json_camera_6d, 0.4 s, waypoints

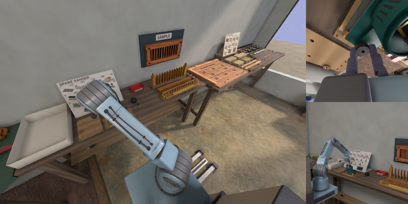R -355 96 785, 0 72 69, 99 8 -8, 24. Base. Camera 686, 0 -72 -70
{"arm": {"position": [-0.355, 0.096, 0.785], "rotation": [0.108, -0.689, 0.717, 0.994, 0.077, -0.076], "gripper": 0.024}, "base": [0.000, 0.000, 0.000]}

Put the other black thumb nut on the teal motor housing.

{"arm": {"position": [-0.350, 0.092, 0.792], "rotation": [0.770, -0.440, 0.463, 0.639, 0.533, -0.555], "gripper": 0.018}, "base": [0.000, 0.000, 0.000]}
